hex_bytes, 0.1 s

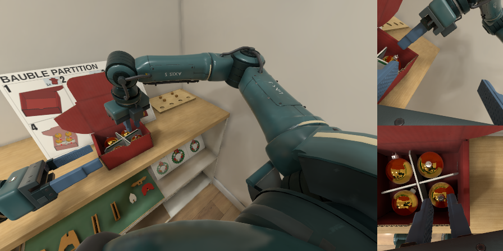R -195 280 339, -23 95 21, 63 -2 77, 21. L -233 245 182, 68 7 73, 70 -35 -62, 110. Base. Camera 1208, 0 63 77, 100 0 0

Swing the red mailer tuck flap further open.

89480C70C7F17DD719FFF800800800800800800000800800800
